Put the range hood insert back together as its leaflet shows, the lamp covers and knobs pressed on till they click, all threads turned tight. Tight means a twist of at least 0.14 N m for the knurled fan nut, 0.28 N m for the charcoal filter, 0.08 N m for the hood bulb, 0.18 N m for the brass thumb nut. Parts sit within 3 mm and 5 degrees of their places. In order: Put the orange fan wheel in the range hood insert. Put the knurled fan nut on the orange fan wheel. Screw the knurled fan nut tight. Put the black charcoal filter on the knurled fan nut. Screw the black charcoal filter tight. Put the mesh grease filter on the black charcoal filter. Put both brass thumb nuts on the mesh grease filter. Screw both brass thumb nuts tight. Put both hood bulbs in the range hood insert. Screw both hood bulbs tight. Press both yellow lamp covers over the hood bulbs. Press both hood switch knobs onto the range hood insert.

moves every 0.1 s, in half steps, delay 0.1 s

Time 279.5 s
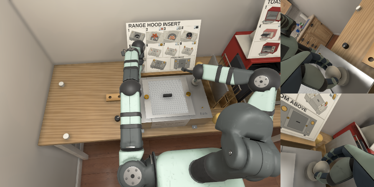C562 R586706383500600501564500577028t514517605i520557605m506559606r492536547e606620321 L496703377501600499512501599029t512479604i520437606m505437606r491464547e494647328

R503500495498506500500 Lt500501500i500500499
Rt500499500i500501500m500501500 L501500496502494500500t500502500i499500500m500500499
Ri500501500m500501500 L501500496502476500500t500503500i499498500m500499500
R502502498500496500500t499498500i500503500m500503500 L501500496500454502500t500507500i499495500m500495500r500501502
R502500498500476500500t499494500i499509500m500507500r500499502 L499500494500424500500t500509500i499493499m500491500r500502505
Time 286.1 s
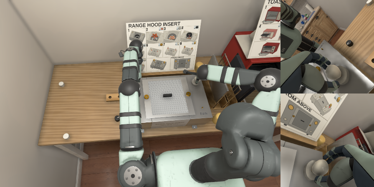C562 R587706383500600500544500590044t511510604i520567605m505566605r492535551e617619319 L496704377500600500484500599045t511488604i519429606m505431605r491465551e489646328

R501498496502454500500i500495500m500495500 L501498494500454500500t501494500m501505500
Rt501506500i500495500m500495500 L501498496500478500500t500495500i500505500m500505500
R500500500500496500500t500499500i500495500 L499500496500498500500t500495500i500506500m500505500
R498500500498504500500i500497500m500495500 Lt500496500m500505500
Ri499501500m500495500 Lt500501500i500506500m500501500
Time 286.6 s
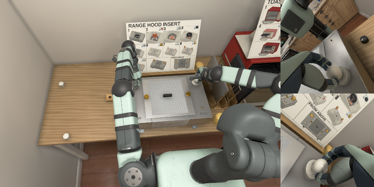C562 R587706383500600500519500598030t512516605i520560605m505558605r492534556e623619317 L496703377500600500460500592029t512480605i520437606m505438605r491466556e486645327

Rm500498500 Lt500496499i499503499m500502499
Rt501510499i499495499m500497499r500500499 Lt501487496i499507498m500507497r500500498
R500500498500508500500t502517497i499490498m500494497r500500497 L499500496500508500500t502477493i498510498m500511497
R500500498500518500500t501512498i500493499m500495498 L500500498500518500500t502482494i499509498m500509497r500500497
R500500498500530500500t502513498i500493499m500494498 L499500496500530500500t501484495m500508498
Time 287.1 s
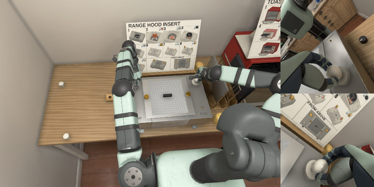C562 R587706383500600500524500597027t511517604i520559605m505556605r492534554e620619318 L496703377500600500464500593026t513478604i520438605m505440605r491466554e487646327

R500500498500540500500t503516496i499493498r500500498 L499500496500540500500t500483495i499510498r500500498
R499500496500544500500t504518496i498492498m499492497r500500498e454510519 L499500496500544500500t499481494i499511498m500509497r500500498
R499500496500544500500t506521495i498491498m499492497r500500498 L497500496500544500500t498479493i499513497m500510497r500500498
R500500498500538500500t508522494i498489497m499491496r500500498 L495500497500538500500t497478492r500500498
R496498499500528500500t508523493i498488497r500500498 L493500497500530500500t495478493i500514497r500500498
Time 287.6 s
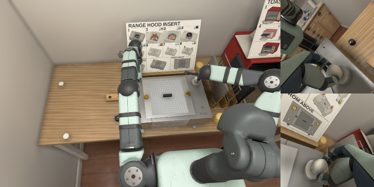C562 R588706382500600500556501583024t509519604i520558605m505553604r492534551e610620321 L497703377500600500498500600025t518477604i519437605m504441605r491466551e492648328

R496500501500516500500m500495498r500501498 L493500497500518500500t493479493i500515497r500499498
Rt509522493r500501498
Lt491479492r500499498
Rt511521493i498488496r500501499
Lt489479492r500499499
R500498498 L498502498
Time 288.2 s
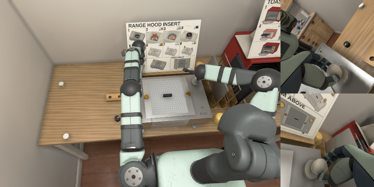C562 R588706382500600500564501577022t508520603i519557605m505552603r492535548e608621322 L497703377500600500507500600024t519476604i519437606m504441605r491465547e493648328

R501498496t509518496i499490498m500496499r500501499 L502502498t493483494i500512498m501508497
R502498498t503506499i500496499m500499500r500500499 L502500498t496494498i500505499m501503499
Rt498499500i500499500m500501500r500499500 Lt501500500i499500500m500499500r500501500
Rt498499500i499500500m500502500r500499501 Lt500501500i500499500
R500498498t499499500i499501500m500502500 L500500498t500501500m500499500
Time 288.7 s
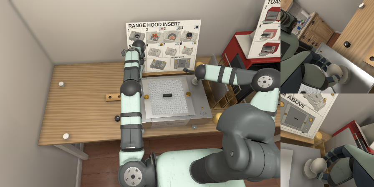C562 R588706382500600500564500577024t508519604i520558605m505552603r492535547e609620321 L497703377500600500507500600027t519477604i519435606m504441605r491465547e494648328

Rt500499500m500502500 Lt499501500i500500499m500499500
Rt500498500i500503500m500503500 Lt500503500i500499500m500497500
Rt501495500i500506500m500509501r500500502 Lt498508500i500495500m500493500r500500502
Rt503492500i501509500m500513501r500499504 Lt496512500i500491500m501488500r500501505
Rt504493500i501508500m500512501r500499505 Lt495510500m501492500r500502505
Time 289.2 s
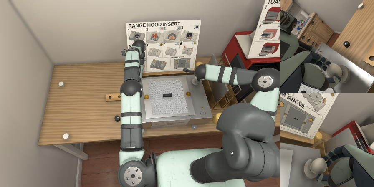C562 R588706382500600500564501577033t508515604i519563605m505559604r492535549e609620321 L497703377500600500508500600037t518482604i519431606m503435605r491465548e494648328

Rt503495501m500508501r500499505 Li500498500m501497500r500501505
Ri500502500 Lt497503500i500502500m501501500r500500504
Rt501499500r500500502 Li500504500
Rt501500500
Rr500500501 Li500503500
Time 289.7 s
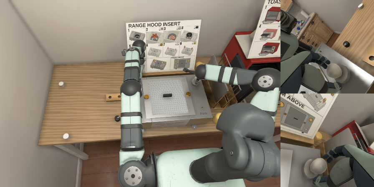C562 R588706382500600500564501577048t512509604i520570605m505569605r492534555e609620321 L497703377500600500508500600049t513491604i519429605m505430605r491466555e494648328

hold
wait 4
R500498498 L499500492
R498498500
hold
L501498494
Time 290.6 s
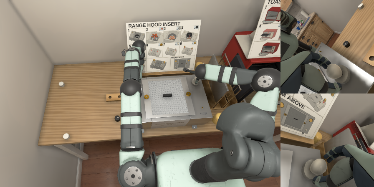C562 R588706382500600500564501577048t512509604i520570605m505569605r492534555e609620321 L497704377500600500508500600048t513491604i519431605m505430605r491466555e494647328

hold
R501496496t500499500i500501500m500502500 L501496494
R501474496t500496500i500505500m500506500 L499476496
R501448496502494500500t500492500i500508500m500509500 L499452494500498500500t500501500i501498500m500499500e507484495
R502438500504462501500t500490500i500510500m500510500 L506442473500482502500t500505500i501495500m500495500e499446482
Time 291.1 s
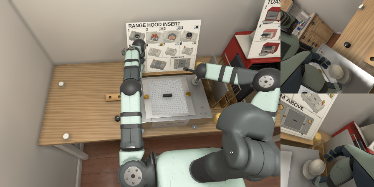C562 R588701382500600500562500578056t512505605i520574605m505574605r492534555e610617319 L497699377500600500507500600048t513491604i520430605m505430605r491466555e494645327

R506442501506428501500 L516448445502464502500t500508500i500492500m500492500
R513452504508416501500i500503500 L524464423502448502500t500510500i500491500m500490500
R513464506508418501500 L529484411503438504500t500507500
R512470510510416498500 L530498404503428504500
R512470512510410496500 L531506398503418504500m500499500
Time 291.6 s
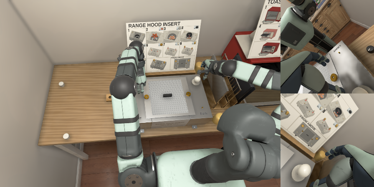C562 R591689384497600505497495600070t512498604i520581605m505581605r492534555e634616307 L503692358497600502461497592070t513502604i520420605m505419605r491466555e485619313

R512468512512404496500e581544477 L532510392502414502500
R514468514511402494500e559544491 L533512390504414501500
R516470514513404492500 L532510396504424501500
R517470516515402492500 L528508409504436501500
R517470518515402492500 L523508426504452501500
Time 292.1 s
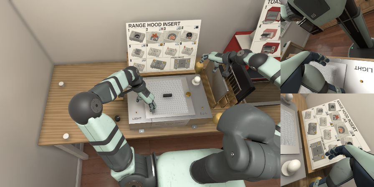C562 R594681389495599513422488561070t512498604i520581605m505581605r492534555e647624305 L511694331493600503411492544070t513502604i520420605m505419605r491466555e460611290

R519472517515404490500 L517506443502468502500e463502459
R519470517514406488500 L510504462500480500500
R519468517514410486500 L503502481
R517470516512420488500
R516474512509438491500
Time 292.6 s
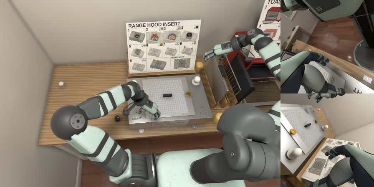C562 R599673394492598520402496482070t512498604i520581605m505581605r492534555e634627318 L513696323492600502404491528070t513502604i520420605m505419605r491466555e455611283

R513482506507460493500
hold
hold
R501498494500500500500
R499498496
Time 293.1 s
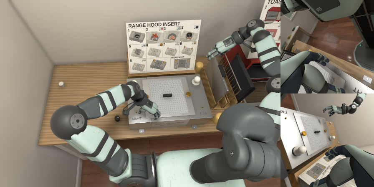C562 R601671395492597521407500464070t512498604i520581605m505581605r492534555e629630322 L513696323492600503405491528070t513502604i520420605m505419605r491466555e455611283

L500500500
hold
hold
L500500500
hold
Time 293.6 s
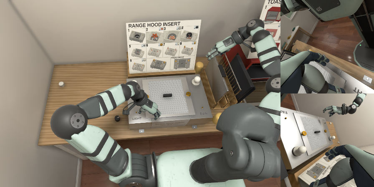C562 R601671396492597521407500464070t512498604i520581605m505581605r492534555e629630323 L513696323492600502405491528070t513502604i520420605m505419605r491466555e455611283

L500500500
hold
hold
hold
B501495503
B503486511
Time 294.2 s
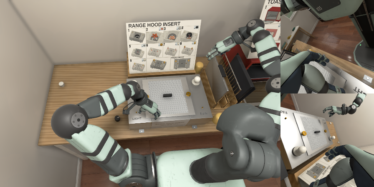C562 R601671396492597521407500464070t512498604i520581605m505581605r492534555e629630323 L513696324492600502405491528070t513502604i520420605m505419605r491466555e455611284

B505474521
B507463530
B509453537
B511446543
B513441547
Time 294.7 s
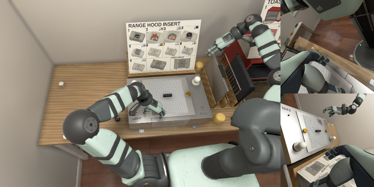C562 R603671405490597520411500455070t512498604i520581605m505581605r492534555e640630337 L522696324492600502402491519070t513502604i520420605m505419605r491466555e471611279

B514438549
B514438549
B513441547
B511446543
B510453538
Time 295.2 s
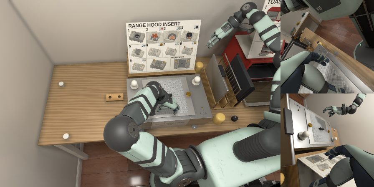C562 R605671422486597518420500440070t512498604i520581605m505581605r492534555e652630362 L540696329491600500400491502070t513502604i520420605m505419605r491466555e496611275

B508462530
B505473522
B502485512
hold
hold
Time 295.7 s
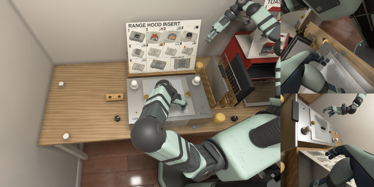C562 R605671431485597517425500434070t512498604i520581605m505581605r492534555e656630371 L548696332491600499401491493070t513502604i520420605m505419605r491466555e507611274

hold
hold
hold
hold
hold
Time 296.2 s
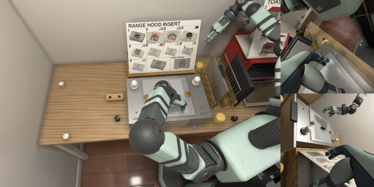C562 R604671430485597517425500434070t512498604i520581605m505581605r492534555e656630371 L547696332491600499401491493070t513502604i520420605m505419605r491466555e507611274

L499498496
hold
hold
R493508479
R483520458
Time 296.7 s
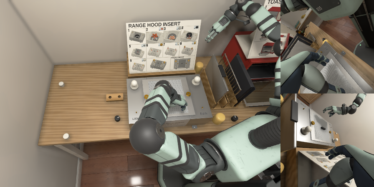C562 R604671430485597517425500434070t512498604i520581605m505581605r492534555e657629371 L547696332491600499401491493070t513502604i520420605m505419605r491466555e507611274

R473532431
R464540413
R458548399
R456550398500498500500
R461548405
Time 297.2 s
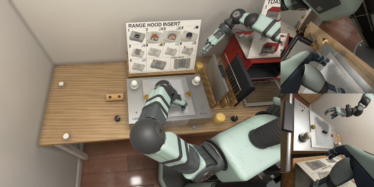C562 R595682410485597517425500434070t512498604i520581605m505581605r492534555e665620363 L547696332491600499401491493070t513502604i520420605m505419605r491466555e507611274

R467542418
R476530437500500500500
R483520454
R490510475
hold
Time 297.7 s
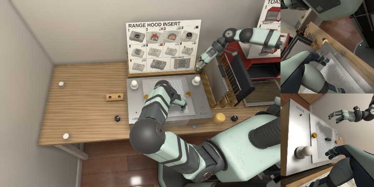C562 R588690393485597517425500434070t512498604i520581605m505581605r492534555e666618361 L547696332491600499401491493070t513502604i520420605m505419605r491466555e507611274

R502500498
hold
hold
hold
hold
R500498498e483490495
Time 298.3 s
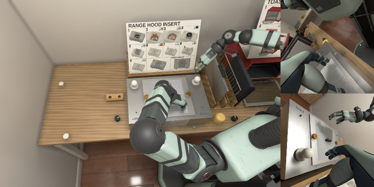C562 R588691393485597517425500434070t512498604i520581605m505581605r492534555e666618361 L547696332491600499401491493070t513502604i520420605m505419605r491466555e507611274

Re470480489
Re463478485
Re462480488
R500500498e460484490
Re458486490
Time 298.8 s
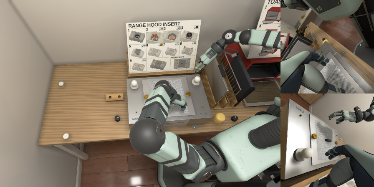C562 R588691393485597517425500434070t512498604i520581605m505581605r492534555e658612357 L547696332491600499401491493070t513502604i520420605m505419605r491466555e507611274

Re458490490
hold
hold
hold
hold
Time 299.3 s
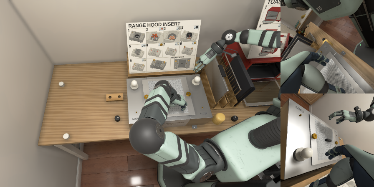C562 R588691393485597517425500434070t512498604i520581605m505581605r492534555e653611356 L547696332491600499401491493070t513502604i520420605m505419605r491466555e507611274

R505496507504498499500
R511486531510498498500
R522468563517496495500e512508510
R536450589521496495500e525514514
R550434599523498494500e531516515
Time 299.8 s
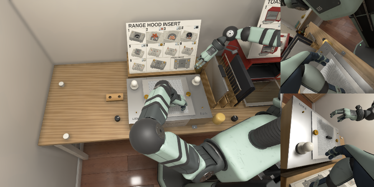C562 R591686402487596525427508432070t512498604i520581605m505581605r492534555e655612357 L547696332491600499401491493070t513502604i520420605m505419605r491466555e507611274

R562428596519502495500e530516513
R563428577514504498500e528516512
R551442553510504500500e520514509
R533464529e509508507
R514484510502502500500e501504506
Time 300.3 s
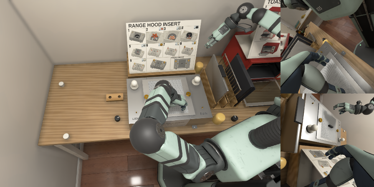C562 R605670423489592538426518435070t512498604i520580605m505581605r492534555e662615359 L547696332491600499401491493070t513502604i520420605m505419605r491466555e507611274

hold
hold
hold
hold
R502500502500498500500
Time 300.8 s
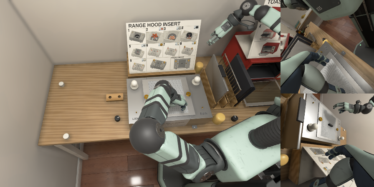C562 R606669424490592538426518435070t512498604i520581605m505581605r492534555e662615359 L547696332491600499401491493070t513502604i520420605m505419605r491466555e507611274

R505506509497496496500
R509514519491494495500
R510522523486492498500
R511526520480492501500e477556546
R512524514479492505500e476556540
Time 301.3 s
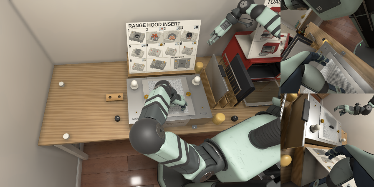C562 R608673429489595529430513430070t512498604i520580605m505581605r492534555e658623367 L547696332491600499401491493070t513502604i520420605m505419605r491466555e507611274

R510518502479494509500e479550534
R508512499485498508500e483538523
R504504497493500505500
hold
hold
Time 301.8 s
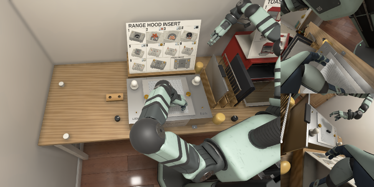C562 R609676430483597517432501427070t512498604i520580605m505581605r492534555e656631372 L547696332491600499401491493070t513502604i520420605m505419605r491466555e507611274

R499502496
R497516492502498500500
R496534488502498498500
R496550490
R499560494
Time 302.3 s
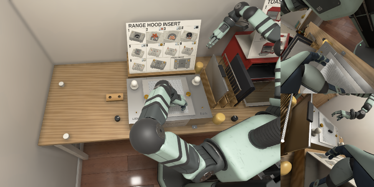C562 R608683429484597518432502426070t512498604i520580605m505581605r492534555e657631372 L547696332491600499401491493070t513502604i520420605m505419605r491466555e507611274

R501566496
R502566498
R500568498
R500566498
R500566498
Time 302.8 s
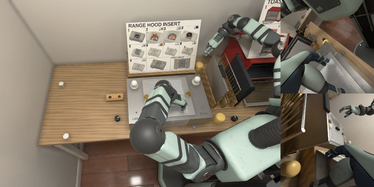C562 R608701428484597517432502426070t512498604i520580605m505581605r492534555e660638375 L547696332491600499401491493070t513502604i520420605m505419605r491466555e507611274

R498568498
R496568501
R496564501
R496554501
R498540500
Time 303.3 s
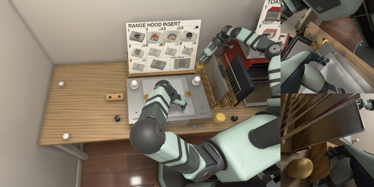C562 R607718429484597517432501426070t512498604i520580605m505581605r492534555e658647378 L547696332491600499401491493070t513502604i520420605m505419605r491466555e507611274

R500522498
hold
hold
hold
R499512496500498498500
R497528496
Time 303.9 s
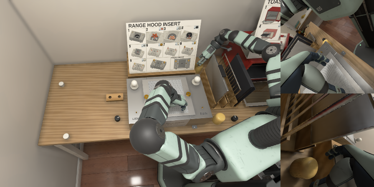C562 R607721429483597517432502426070t512498604i520580605m505581605r492534555e658649379 L547696332491600499401491493070t513502604i520420605m505419605r491466555e507611274

R497536496
R500534498
R502530498
R501528496t500502500i500499500m500498500
R499526496t500505500i500495500m500495500
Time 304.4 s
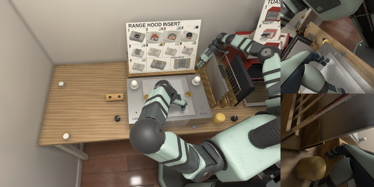C562 R607730429484597517433502426070t512498604i520580605m505581605r492534555e656654380 L547696332491600499401491493070t513502604i520420605m505419605r491466555e507611274

R499524496
R500514498t500505500i500495500m500495500
Rt500505500i500495500m500495500
Rt500505500i500495500m500495500
Rt500505500i500495500m500495500
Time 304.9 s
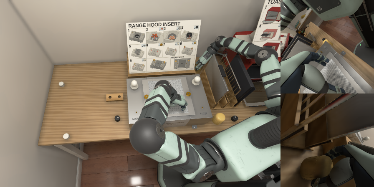C562 R606735429484597517433502426056t512505604i520573605m505573605r492534555e655657380 L547696332491600499401491493070t513502604i520420605m505419605r491466555e507611274

Rt500504500i500495500m501495500
Rt500499500i500501500m501495500
Rt500505500i500498500m500498500
Rt501512500i499496500m500497500r500500498
Rt501518499i499493500m499495499
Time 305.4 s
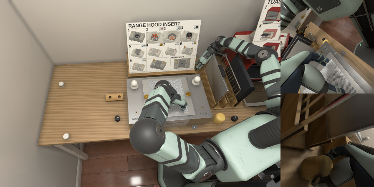C562 R606735429484597517433502426051t513507605i520570605m505570606r492534555e655657380 L547696332491600499401491493070t513502604i520420605m505419605r491466555e507611274

Rm500494499r500500497
Ri500491499m500492498
Rr500500498
R501496496r500500498
R501482496r500500498
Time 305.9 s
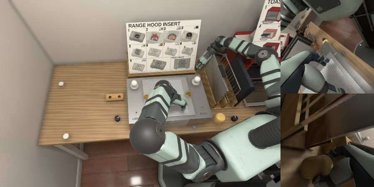C562 R606734429484597517433502426049t513508605i520570605m505570605r492534551e656657380 L547696332491600499401491493070t513502604i520420605m505419605r491466555e507611274

R502466498
R500452498i499492500r500500498
R502442498
R504434497
R505430495500502500500r500501498
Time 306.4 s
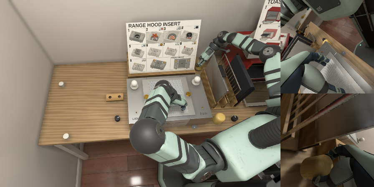C562 R607722429484597517433502426049t513508605i520570606m505570605r492534549e657649379 L547696332491600499401491493070t513502604i520420605m505419605r491466555e507611274

R505422493
R505418493
R505414495
R503416495r500501500
R501416496
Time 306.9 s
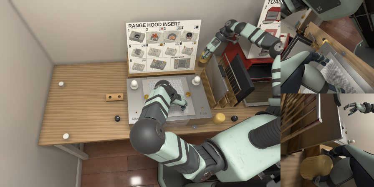C562 R608701429484597517432502426049t513508605i520570606m505570605r492535547e660637375 L547696332491600499401491493070t513502604i520420605m505419605r491466555e507611274

R501416496e484474490
R499416496
R499420496
R501436496
R501454496
